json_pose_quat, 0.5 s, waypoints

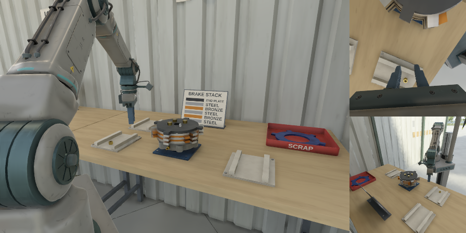R 412 478 125, 0 0 -100, -51 -86 0, 30. Base. Camera 89 -324 370, 55 79 -27, 82 -57 -2
{"arm": {"position": [0.412, 0.478, 0.125], "rotation": [0.001, -0.964, 0.267, -0.002], "gripper": 0.030}, "base": [0.000, 0.000, 0.000]}

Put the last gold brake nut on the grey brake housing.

{"arm": {"position": [0.330, 0.545, 0.062], "rotation": [0.000, -0.972, -0.237, 0.001]}}
